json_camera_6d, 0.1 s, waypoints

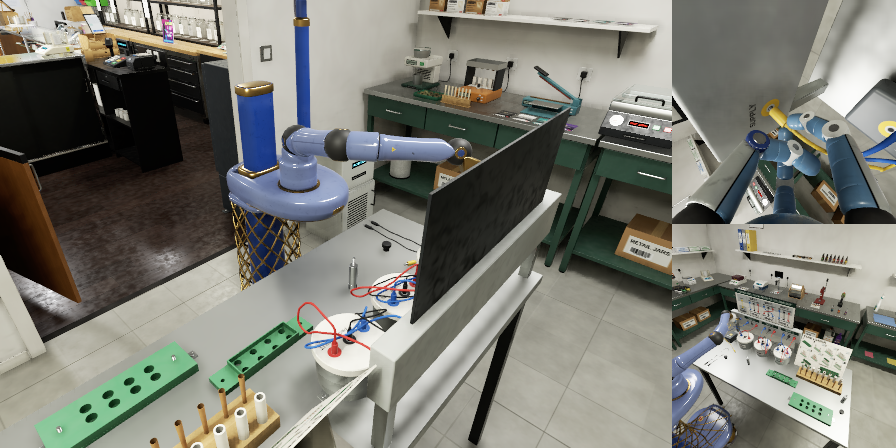R 510 -24 1194, 70 70 17, -37 14 92, 19, tips 0 28 103, 9 7 145, -9 7 145. Base. Camera 794, 2 -86 -51
{"arm": {"position": [0.510, -0.024, 1.194], "rotation": [-0.617, 0.704, -0.353, -0.369, 0.138, 0.919], "gripper": 0.019, "thumb": [0.000, 0.028, 0.103], "index": [0.009, 0.007, 0.145], "middle": [-0.009, 0.007, 0.145]}, "base": [0.000, 0.000, 0.000]}

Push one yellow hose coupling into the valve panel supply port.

{"arm": {"position": [0.512, -0.023, 1.191], "rotation": [-0.616, 0.705, -0.351, -0.274, 0.225, 0.935], "gripper": 0.003, "thumb": [0.000, 0.028, 0.102], "index": [0.000, 0.005, 0.140], "middle": [0.000, 0.005, 0.141]}, "base": [0.000, 0.000, 0.000]}
